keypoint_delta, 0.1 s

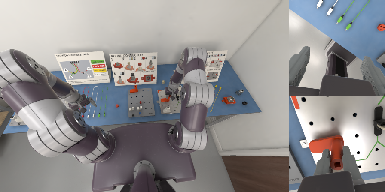R 212 791 437, 0 100 0, 100 0 8, 23. L -376 645 264, 0 100 0, 85 0 53, 94. Base. Camera 871, 0 87 49, 100 0 0

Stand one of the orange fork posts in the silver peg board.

R501509500522500503477500499 L500500500500500500500500500 B500500500
